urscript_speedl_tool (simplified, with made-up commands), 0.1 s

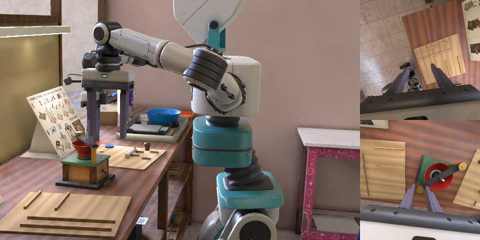R -277 403 1688, 0 100 0, 14 0 99, 35. L -183 299 1344, 0 100 0, -97 0 25, 75. Base. Camera 573, 1 19 98, 100 -3 0

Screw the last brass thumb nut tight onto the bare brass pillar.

right: speedl(in_tool([-0.004, -0.004, 0.003, 0.01, 0.03, -2.11]), a=5)
right: rq_move(186)
left: speedl(in_tool([0.000, 0.000, 0.000, 0.00, 0.00, 0.00]), a=5)
left: rq_move(106)
set_base([0.000, 0.000, 0.00])
